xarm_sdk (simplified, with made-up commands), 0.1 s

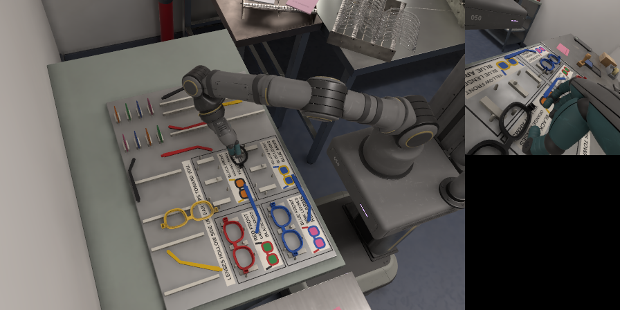R 444 -161 60, -22 1 -98, -10 99 3, 20, tips 14 16 91, 14 62 91, 5 36 62. Base. Camera 755 419 1088, -25 -46 -85, -93 35 9
arm.set_servo_cartesian([444.2, -160.6, 60.4, 178.0, -12.5, -173.7])
arm.set_gripper_position(210)
arm.move_thumb(13.9, 16.5, 91.0)
arm.move_index(13.9, 61.6, 91.2)
arm.move_middle(5.3, 36.4, 62.3)
base.move(0.0, 0.0, 0.0)

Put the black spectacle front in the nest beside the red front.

arm.set_servo_cartesian([435.9, -188.8, 49.7, 179.9, -11.8, -173.6])
arm.set_gripper_position(215)
arm.move_thumb(13.8, 16.5, 90.9)
arm.move_index(13.8, 62.1, 91.7)
arm.move_middle(5.3, 36.5, 62.5)
base.move(0.1, -0.1, 0.0)
